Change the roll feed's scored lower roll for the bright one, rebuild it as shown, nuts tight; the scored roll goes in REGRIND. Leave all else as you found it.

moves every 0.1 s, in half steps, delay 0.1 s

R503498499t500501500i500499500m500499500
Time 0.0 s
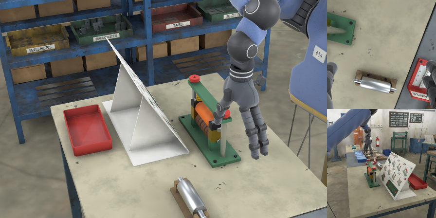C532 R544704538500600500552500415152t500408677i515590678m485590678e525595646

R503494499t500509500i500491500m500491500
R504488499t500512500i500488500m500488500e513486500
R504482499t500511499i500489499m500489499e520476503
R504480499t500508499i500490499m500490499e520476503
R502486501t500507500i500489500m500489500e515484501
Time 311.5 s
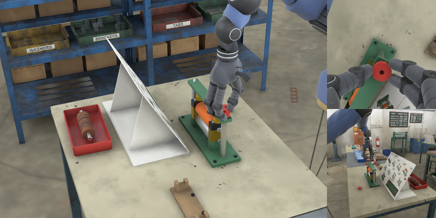C532 R539710578499600500429500430029t500472676i515523678m485524678e532600686

R504496499500420500500t500496500i500507500m500506500e512482501
R505498497500404500500t500495500i500508500
R502498498502402502500t500497501i500505501m500504501e513484499
R502498498502404502500
R504498499500404500500e515482499
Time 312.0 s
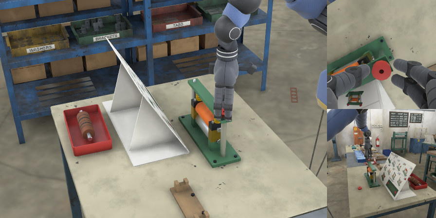C532 R539710578499600500498500400041t500467676i515531678m485530678e536595685

R504498501500404500500m500501500
R504496501500410500500e500500500
R502498498502414500500
R500498498502410500500
R502498498500406500500e515482497
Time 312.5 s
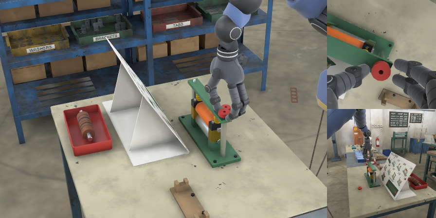C532 R539710578499600501581501442042t500467677i515532678m485531678e538592685

R504496499500404500500
R504498499500404502500
R502498498500404502500e517482496
R502498498500404500500
R504496499502404500500e518480494
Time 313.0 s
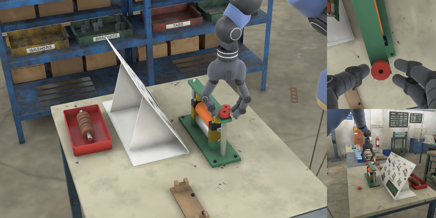C532 R539710578499600500598501521042t500467677i515532678m485531678e544586684

R502498500502404500500
R504498499500402500500e520480494
R504500499500402500500
R502496498500404502500e522480495
R502498498500404500500
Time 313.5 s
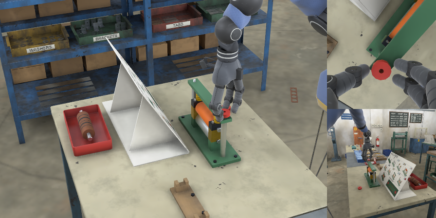C532 R539710578499600501542500591042t500467677i515532678m485531678e550579682

R504498501500404500500e520480492
R504498499500402500500
R504498499500404500500
R502498498500404500500e525482489
R502498500500404500500
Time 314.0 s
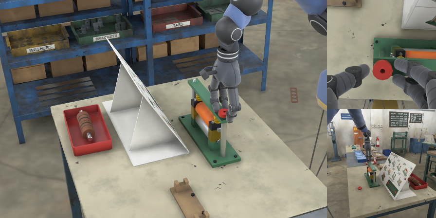C532 R539710578500600500453499588042t500467677i515531678m485531678e557573679

R504498499500402500500
R502498498500402500500e525480487
R502498500500404500500
R504496499500404502500
R502498498500408502500e526482485
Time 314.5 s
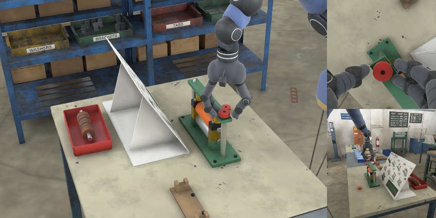C532 R539710578499600500400499505042t500467677i515531678m485531678e565568676

R502498500500442500500
R502496498500478500500
hold
hold
Rt500504500i500496500m500497500
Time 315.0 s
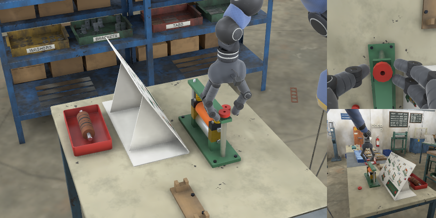C532 R539710578499600500402499479042t500467677i515531678m485531678e568566674

Rt500512500i500488500m500489500
Ri500488500m500489500e482512508
Rt500506498i500495498m500496499
R502498500t500515493i500489495m500488495
Rt500526487i500482492m500481492
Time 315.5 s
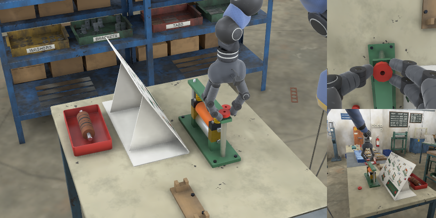C532 R539710578499600500402499479025t500476676i515523677m485524677e566567675

Rt500529486i500479492m500479492
Rt500524490i500482494m500482494
R502494500500504500500t500519492i500486495m500485495e487508503
R502494500500538500500t500522491i500484494m500482494e441542526
R500494500500574500500m500482494e402576544
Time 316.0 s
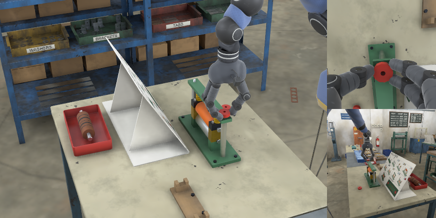C532 R539710578499600500400499499024t500477676i515522677m485524677e560570678

R500494502498592500500
R502494500500596500500t500526489i500481493m500480493
R504494501502596500500t500530486i500481493m500480492
R504494501500596500500
R503494503500596500500m500479492
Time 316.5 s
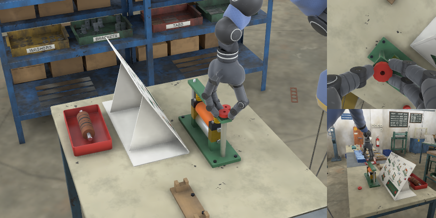C532 R538710578499600500431499572024t500476676i515522677m485523677e547582683

R503494505500596500500i500480492e478522505
R505494503500596500500
R505494503500596500500e480520506
R505494503500596500500
R507494504500596500500
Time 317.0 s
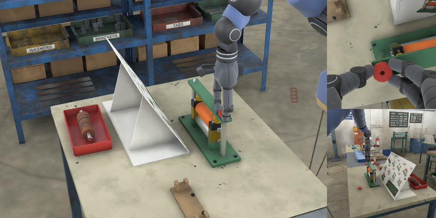C532 R538710578499600500515500599024t500476676i515521677m485522677e541588684

R508494502500596500500e483522504
R508494502500596500500e485518503
R508494502500594500500e483520502
R508494502500592500500e487514501
R508494500498590500500e496506501
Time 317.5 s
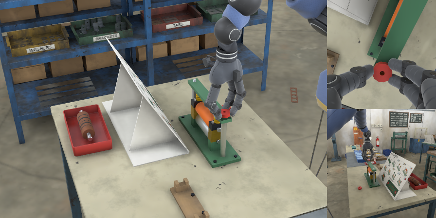C532 R538710578499600500587501550024t500476676i515521677m485522677e537593685

R508494500498590500500e494508501
R506494499500592498500e487516501
R507494497500596498500
R507494497500596500500
R507494497500596502500e486518499
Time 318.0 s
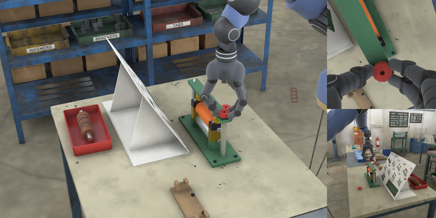C532 R538710578499600500590501456023t500476676i515521677m485523677e534598686

R507494497500596500500
R505494497500598500500e485520501
R505496497498598500500
R503496497500576500500e490514500
R503496495500536500500t500529487i500482494m500477491
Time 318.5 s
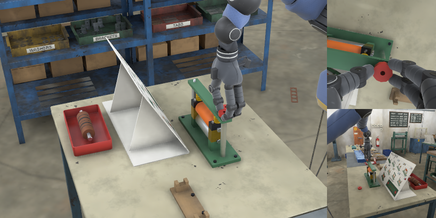C532 R539710579500600500535501406023t500477676i515519677m485525678e531602686

R499496494
Ri500486495m500475490
R497496493500502500500
hold
hold
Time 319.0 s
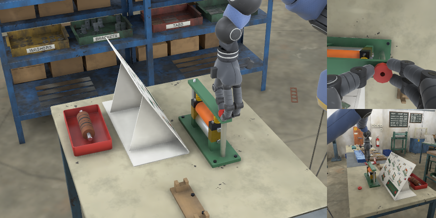C532 R539710579500600501531501405023t500476676i515519677m485525678e530602686

Rt500515495i500493498m500487496
Rt500499500i500499500m500499500
Rt500499500i500501500m500501500
Rt500498500i500503500m500503500
Rt500498500i500503500m500504500
Rt500494500i500511500m500508500
Rt500492500i500512500m500505500
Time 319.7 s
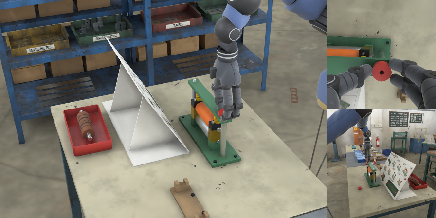C532 R539710578500600500531501405032t500471676i515523678m485528678e531602686

Rt500494500i500511500
Rt500498500i500504500m500501500
hold
Ri500499500
Ri500499500
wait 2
R504484501e516480504
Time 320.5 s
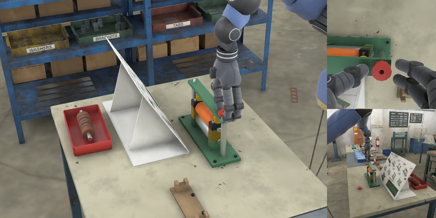C532 R539710578499600500531501405045t500465677i515533678m485533678e531602686

R504470501e532458505
R506452501500496500500e531458509
R505448505500490500500e534454514
R505462522500478500500e539452527
R509478541500468500500e530468542
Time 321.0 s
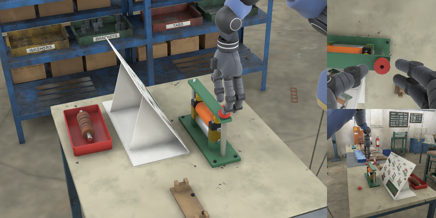C532 R539701580499600500536500407045t500465677i515533678m485533678e541589690

R511492552500466500500e513488550
R509502553500466500500
R509506551502464500500
R511506552502464500500
R511506552502464500500
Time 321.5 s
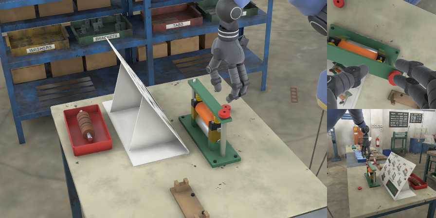C532 R541701595499600500568501426045t500465677i515533678m485533678e543587704

R511506552500464500500
R511506552500464500500
R510506554502466500500e497518551
R511506552502466500500e499518551
R511508550502464500500e503514550
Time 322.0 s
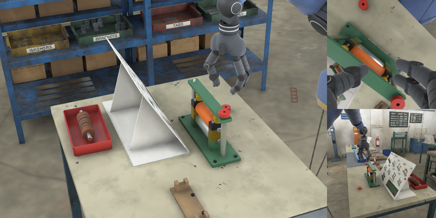C532 R543703610499600500588501453045t500465677i515533678m485533678e544590718

R511510552502464500500e505512550
R511512552502464500500e505516550
R509516549502464500500e503518550
R510518547502464500500e502520548
R508522545500466500500e502522546
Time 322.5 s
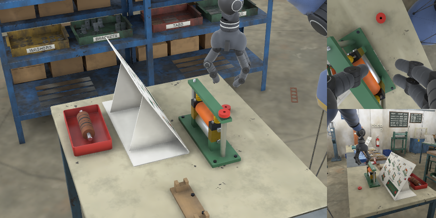C532 R545707624499600500599501487045t500465677i515533678m485533678e545594732

R510526545502466498500
R510526545502464500500
R509526543500464500500
R509530543500466500500
R508534539502466500500e498526536
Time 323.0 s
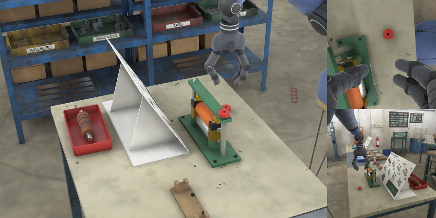C532 R547716637500600500598500520045t500465677i515533678m485533678e545601744

R509536535502464500500e498524528
R508538530502464500500e494530527
R506544526500464500500e490534524
R505546522500464502500
R506548520500466502500
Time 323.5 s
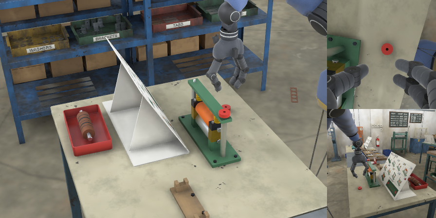C532 R547728645500600500585500553045t500465677i515533678m485533678e543608749

R507548516502466500500
R505548513502464500500
R504548511500464500500
R504540509500472500500e480544514
R505528505500480502500e480548514
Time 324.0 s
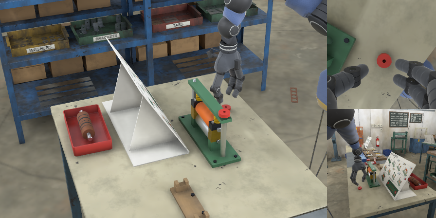C532 R548742649500600501564500577045t500465677i515533678m485533678e538618750

R503514503500488502500e487536511
hold
hold
hold
R503506497
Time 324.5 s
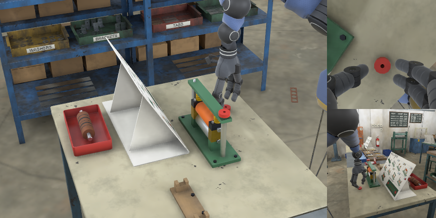C532 R548744650499600500560500580045t500465677i515533678m485533678e536621751

R503514497
R503522497
R502526498
R502522498
R502514498
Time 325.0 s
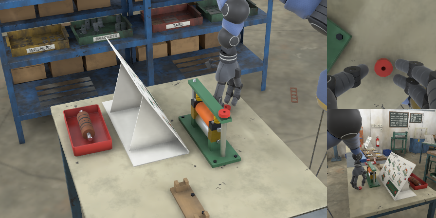C532 R548750649500600501560500580045t500465677i515533678m485533678e533625749

R502506498
hold
hold
Rt500504500i500496500m500496500
Rt500512500i500488500m500488500
Rt500512500
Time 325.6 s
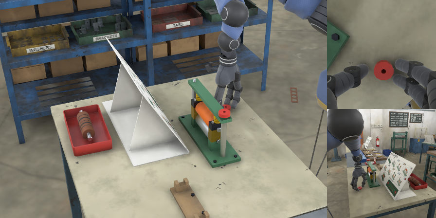C532 R548751649499600500560500580037t500470677i515529678m485529678e533625748

Rt500512500i500488500m500488500
Rt500502499i500498499m500499499
R502498500t500509496i500494497m500495497
Rt500515493i500489495m500490495
Rt500516493i500488496m500489496
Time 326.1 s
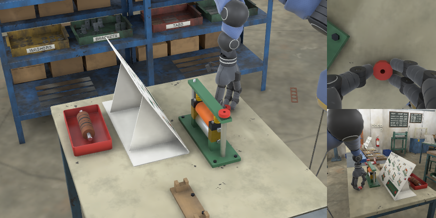C532 R548751649499600500560500580026t500476676i515524678m485523677e533625749

R502496498t500516494i500486496m500487496
R502484498500498500500
R502472498500494500500
R500462498500482500500e517484514
R498456498500470500500e520478513
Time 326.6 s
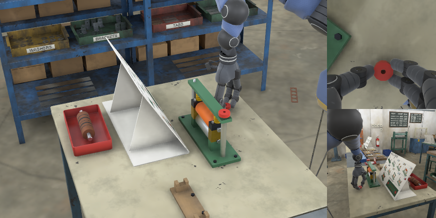C532 R548746649500600500554500584025t500477676i515524678m485523677e535623750

R497454495502464500500
R497454495502464500500
R495456495500464500500
R495456497500464500500
R493454494500464500500
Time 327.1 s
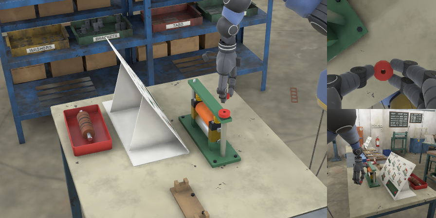C532 R547735648500600500526500597025t500477676i515524678m485523677e539617752

R492454492500464500500e517482508
R492456492502464500500e516480504
R490456492502464500500e514484503
R486458491500464500500e512488503
R484460490500464500500
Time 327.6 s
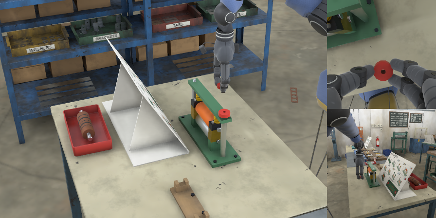C532 R543723646500600500488500599025t500477676i515524678m485523677e543612753

R482462488502464500500
R481462485502464502500
R479462485500464502500
R476464486500464500500e507486495
R474468486500464500500e507482489
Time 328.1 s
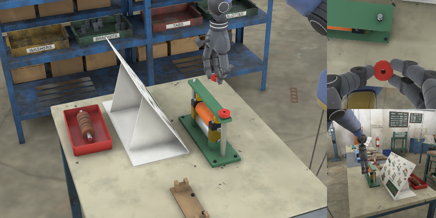C532 R537714643499600500458500591025t500477676i515524678m485523677e545607750

R475468484502464500500
R473468482502466502500
R473470482500466502500
R471472483500464500500
R469476483500464500500
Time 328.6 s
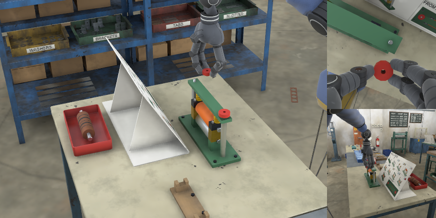C532 R528705638500600500427500569025t500477676i515524678m485523677e545602746

R468482480500464500500e499488479
R469490481502464502500
R479502485502470502500
R488512489500478502500
R497510497500488500500
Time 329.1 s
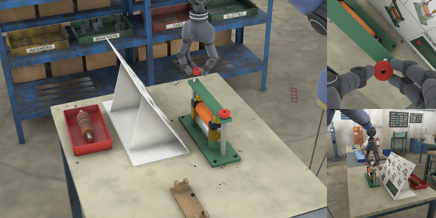C532 R521704634499600501411499546025t500477676i515524678m485523677e544600740

R502502500500496500500
hold
hold
hold
hold
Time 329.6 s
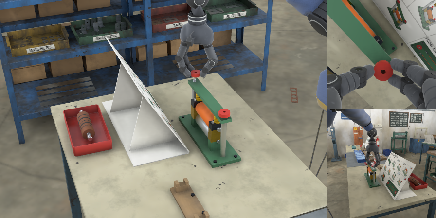C532 R520705634499600501409499542025t500477676i515524678m485523677e544600740

R498506498
R497516497
R498516498
R502512498498506502500
R504506499498540502500e494514507
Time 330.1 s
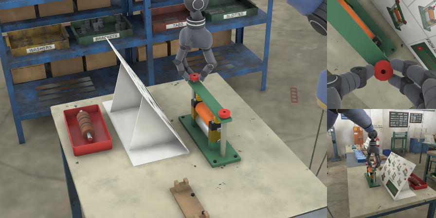C532 R519709634499600500410499544024t500477676i515524678m485523677e542602740

R502500498500576500500
R503502497500590498500e492512500
R501502496498594500500
R500500498498596500500
R502500498498596500500e493514505
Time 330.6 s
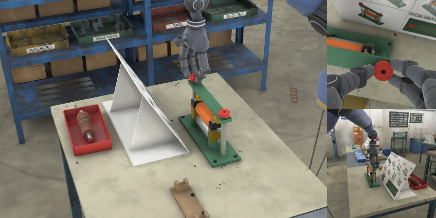C532 R519709633499600500470500595025t500477676i515524678m485523677e541605740

R500502498500594500500
R500500498500594500500
R502500500498594500500e493516505
R502500500498594500500
R502500500498594500500
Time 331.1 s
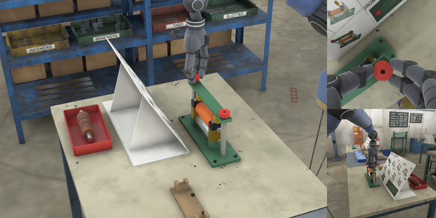C532 R519709633499600500562501578024t500476676i515524678m485523677e539607740

R502500500500596500500i500486495m500489497e493514505
R502502500500596498500
R502500500498594500500e495512505
R502500502498594500500
R503502503500594500500e501502504
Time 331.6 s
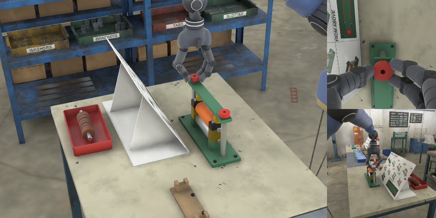C532 R518709634499600500600501509024t500476676i515523677m485522677e538610741

R504500501500592500500e511482498
R504500501500592500500e508490502
R503502503498592500500
R503500503498592500500e494514507
R506500501500594500500
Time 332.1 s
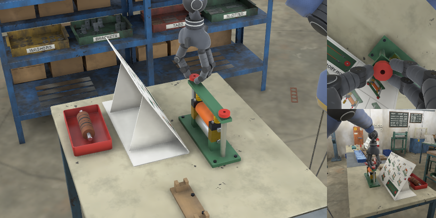C532 R518709634499600500565501424025t500476676i515523677m485522677e539608741

R506502501500596498500e493512503
R506500501498594498500
R506500501500594500500e494514507
R506502499500592500500e504496501
R506500499500590500500e511482498
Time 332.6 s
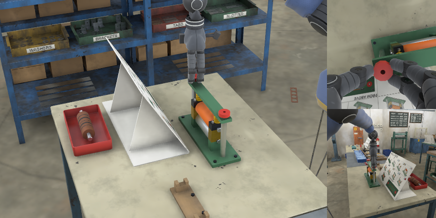C532 R518709634499600500490500401024t500476676i515523677m485522677e539609741

R506500499498590500500e507492504
R506500499498592500500
R506500499498594500500
R507500497500594498500e491512502
R507502497500586498500
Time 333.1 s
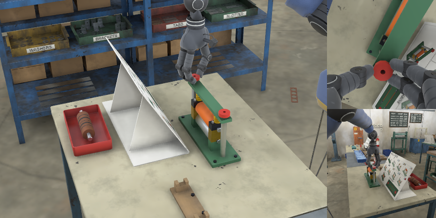C532 R519709634499600500413500451024t500476676i515523677m485523677e539609741

R505500497500554500500
R504500499
hold
R504500499500500500500
hold
Rt500512496i500490497m500491497
Rt500504499i500497499m500497499e506494501
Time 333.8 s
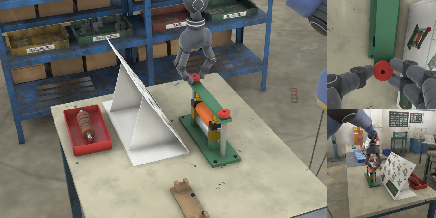C532 R519709634499600500406499466024t500476676i515523677m485523677e538609741

R503498497t500499500i500501500m500501500e511484498
R501498496t500498500i500502500m500502500e511484498
R501496496500492500500t500497500i500503500m500503500e508486500
R501496496500460500500t500496500i500504500m500504500e508488500
R502496498500426500500t500494500i500505500m500506500
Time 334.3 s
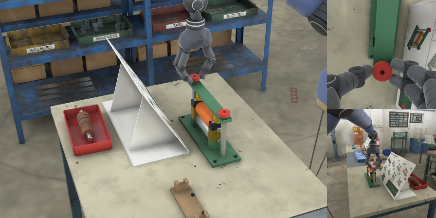C532 R519709634500600500411500454033t500472676i515527677m485526678e541604740

R502496498500410500500t500494500e505494503
R502496498500408502500t500497500
R504496499500408502500e504494501
R504498501502408500500i500501500
R502498498502408500500e505492497
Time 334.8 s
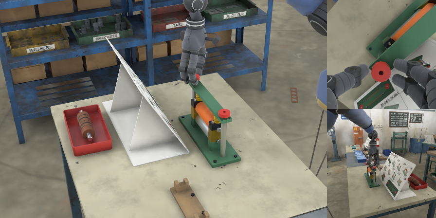C532 R519709634499600500469500405042t500467676i515531677m485531678e543602740

R502498498500408500500
R504496499500408500500e508492502
R504496501502408502500
R502496498502410502500e495508503
R502498498500410500500
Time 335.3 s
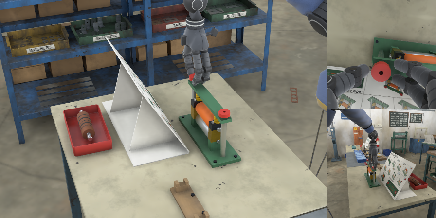C532 R519709634499600500554501416042t500467676i515531677m485531678e544600739

R502500500502410500500e500500500
R502498498502408500500
R505496497500408500500e506490499
R504496499500408500500
R502496500500408502500e506492499
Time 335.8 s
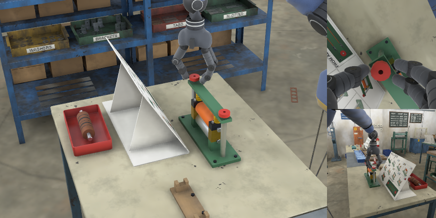C532 R519709634500600500600500496042t500467676i515531677m485531678e545598738

R502498500500408502500
R502496498500408502500e508492500
R502496498502408500500
R504496499502408500500
R504498499500408500500e506492499
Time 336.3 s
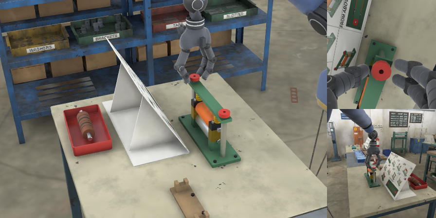C532 R519709634500600500566500575042t500467676i515531677m485531678e547595737

R502498498500408502500
R502496498500408502500e509490498
R504496499500408500500
R504496499500408500500e507490497
R502498500500408500500
